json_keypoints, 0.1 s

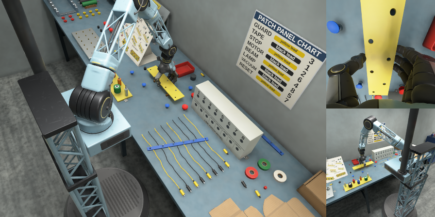R 665 282 56, 0 0 -100, 100 -5 0, 75, tips 0 -51 176, 30 47 178, 0 47 178, -30 47 178. Base. Camera -128 -698 1228, 41 51 -76, 82 -57 6
{"arm": {"points": [664.6, 281.4, 176.2, 617.5, 283.7, 56.1, 712.1, 279.4, 56.3], "thumb": [0.0, -51.0, 175.5], "index": [30.3, 46.8, 177.9], "middle": [0.0, 47.0, 177.8], "ring": [-30.3, 47.2, 177.7]}, "base": [0.0, 0.0, 0.000]}

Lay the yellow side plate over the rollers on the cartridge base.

{"arm": {"points": [664.6, 281.6, 201.0, 625.0, 283.6, 80.9, 704.7, 280.0, 81.0], "thumb": [0.0, -35.2, 173.5], "index": [30.3, 37.3, 176.8], "middle": [0.0, 37.6, 176.8], "ring": [-30.3, 37.8, 176.7]}, "base": [0.1, 0.0, 0.000]}
